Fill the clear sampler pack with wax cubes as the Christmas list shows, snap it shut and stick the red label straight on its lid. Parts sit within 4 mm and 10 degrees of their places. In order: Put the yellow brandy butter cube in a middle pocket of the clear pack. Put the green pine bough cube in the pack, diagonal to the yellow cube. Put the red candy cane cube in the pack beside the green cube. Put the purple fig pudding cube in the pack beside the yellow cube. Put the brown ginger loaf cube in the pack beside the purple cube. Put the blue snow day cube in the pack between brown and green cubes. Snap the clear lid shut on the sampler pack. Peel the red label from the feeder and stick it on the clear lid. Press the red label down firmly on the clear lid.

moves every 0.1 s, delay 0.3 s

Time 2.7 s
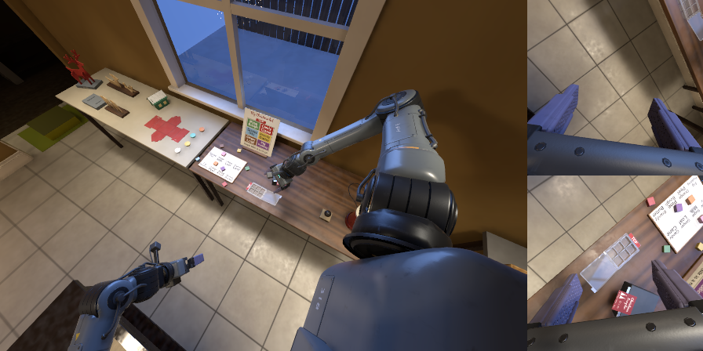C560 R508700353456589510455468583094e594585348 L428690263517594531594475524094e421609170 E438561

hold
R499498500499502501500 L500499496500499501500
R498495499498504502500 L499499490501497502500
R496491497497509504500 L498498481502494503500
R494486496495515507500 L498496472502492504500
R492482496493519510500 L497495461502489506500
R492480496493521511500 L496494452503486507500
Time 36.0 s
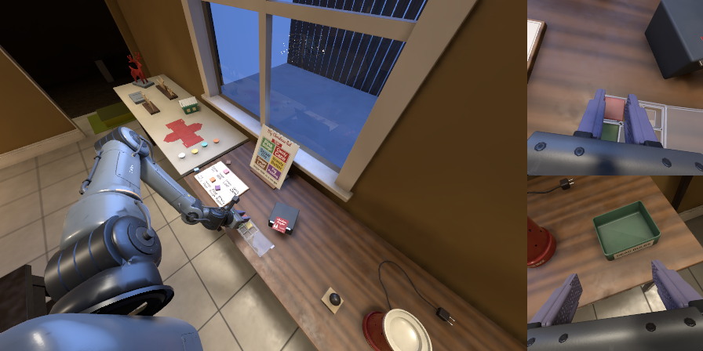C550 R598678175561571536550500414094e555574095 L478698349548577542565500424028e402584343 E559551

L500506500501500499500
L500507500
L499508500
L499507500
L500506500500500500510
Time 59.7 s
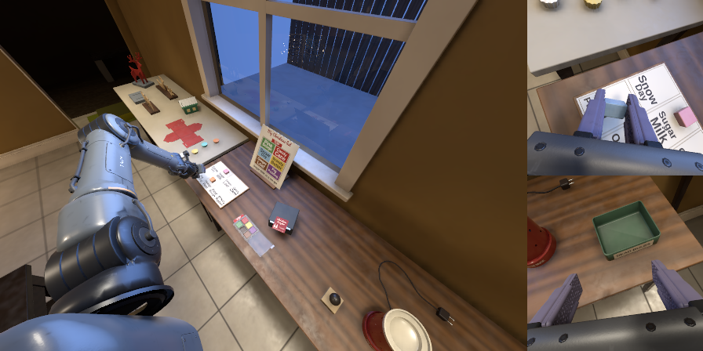C550 R598678175561571536550500414094e555574095 L409694420499573568599492511028e399573343 E559551

L532500470519518500500
L531503470519517500500
L528507473517516499500
L523512478515513500500
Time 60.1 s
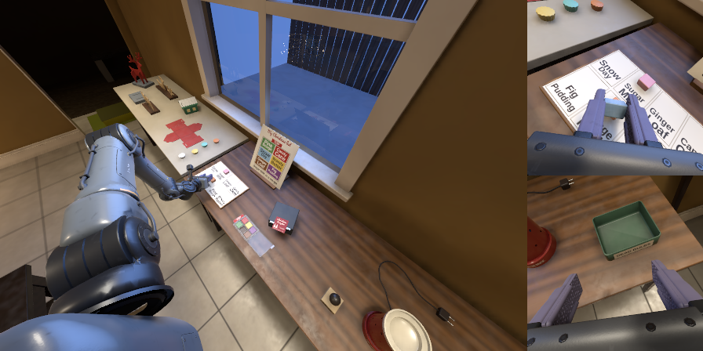C550 R598678175561571536550500414094e555574095 L423693407519551584598491483028e399582342 E559551

L515514486510508500500
L508514494504504500500
L503509499502502500500
hold
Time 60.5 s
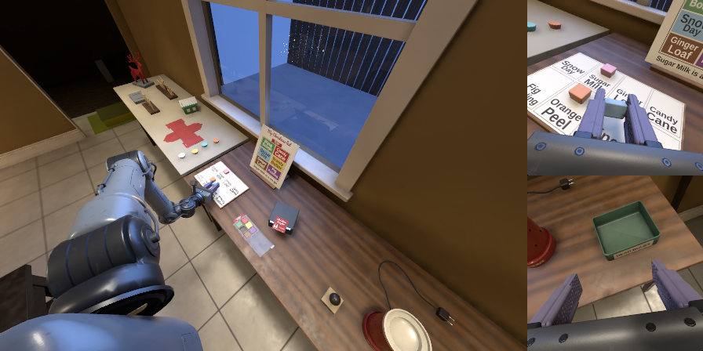C550 R598678175561571535550500414094e555574095 L434695395539530587592499460028e400602337 E559551

hold
hold
L500503500
L500506500
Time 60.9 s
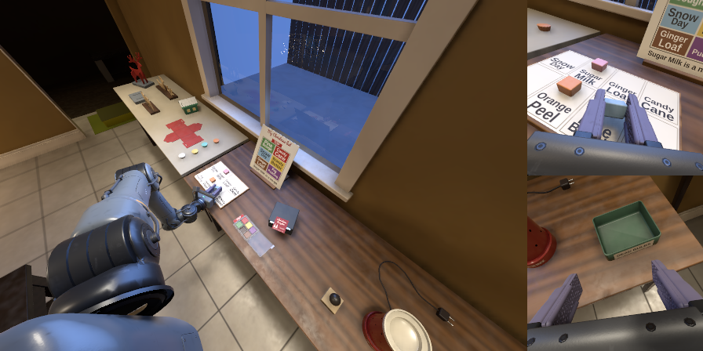C550 R598678175561571536550500414094e555574095 L436699394542526587590500456028e402609335 E559551

L500507500
L500506500500500500516e505505500
L500504499
hold
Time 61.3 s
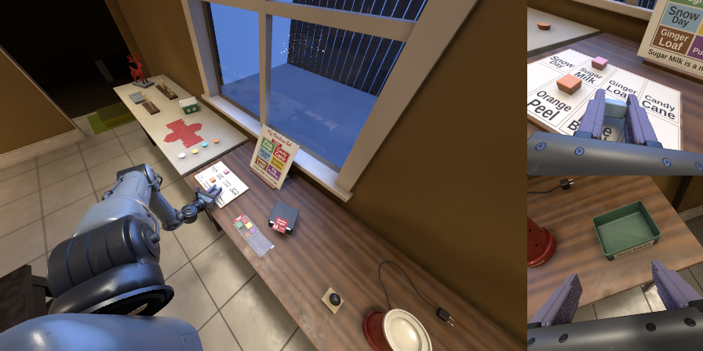C550 R598678175561571536550500414094e555574095 L436701394542526587590500456028e402610334 E559551

L500500500
hold
hold
hold
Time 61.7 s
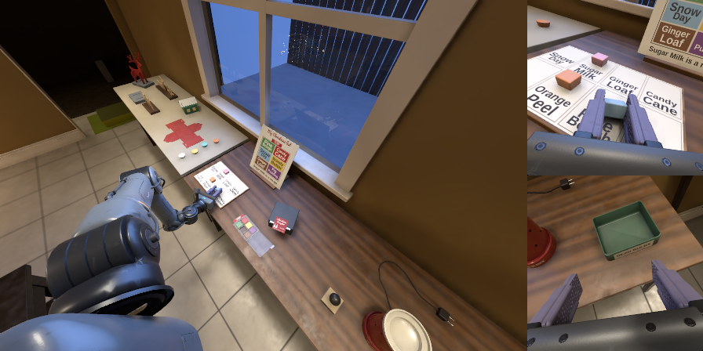C550 R598678175561571536550500414094e555574095 L436702393542526587590500456038e403612334 E559551

hold
L500500500497500501500
L500500500493500503500
L499500501489500505500
L499500500486501507500
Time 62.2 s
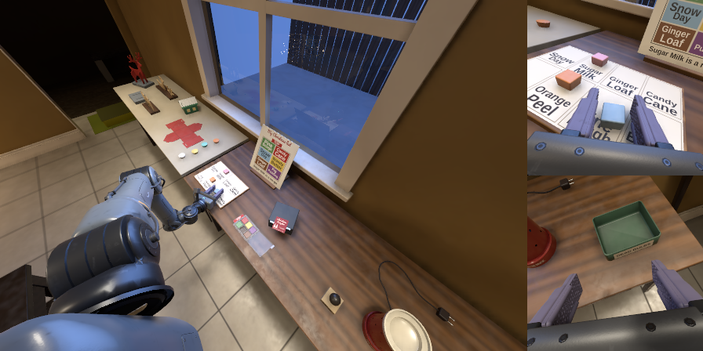C550 R598678175561571536550500414094e555574095 L436702393542526587590500456044e403612334 E559551

L499499498484501508500
L499499498484500508500
L499500498484500508500
L499500497484501507500
